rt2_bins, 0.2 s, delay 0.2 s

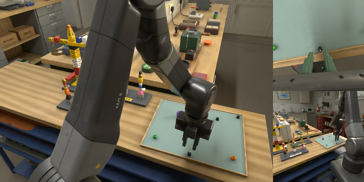R 453 -119 65, 0 1 -100, 14 -99 -1, 25. Base. Camera -19 -256 624, 64 50 -58, 60 -80 -3

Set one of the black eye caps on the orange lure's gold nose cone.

0 128 128 128 128 128 128 198 128 128 128
